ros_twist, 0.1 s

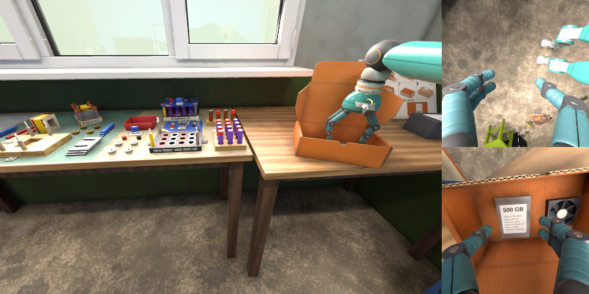R 223 -711 60, 4 -5 -100, 91 41 1, 79, tips 0 -49 146, 12 47 147, -12 47 146. L 355 101 142, 6 -11 -99, -99 -11 -4, 67, tips 0 43 145, 12 -42 146, -12 -41 146. Base. Head -46 30. Camera 170 -65 309, 60 -62 -50, -72 -70 0

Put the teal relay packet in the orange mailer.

right_twist: {linear: {x: -0.075, y: 0.037, z: 0.155}, angular: {x: 0.00, y: 0.00, z: 0.00}}
right_gripper: {position: 0.079}
right_thumb: {thumb_x: 0.000, thumb_y: 0.000, thumb_z: 0.000}
right_index: {index_x: 0.000, index_y: 0.000, index_z: 0.000}
right_middle: {middle_x: 0.000, middle_y: 0.000, middle_z: 0.000}
left_twist: {linear: {x: 0.000, y: 0.000, z: 0.000}, angular: {x: 0.00, y: 0.00, z: 0.00}}
left_gripper: {position: 0.068}
left_thumb: {thumb_x: 0.000, thumb_y: 0.000, thumb_z: 0.000}
left_index: {index_x: 0.000, index_y: 0.000, index_z: 0.000}
left_middle: {middle_x: 0.000, middle_y: 0.000, middle_z: 0.000}
cmd_vel: {linear: {x: 0.000, y: 0.000}, angular: {z: 0.00}}
head: {pan: 0.00, tilt: 0.00}
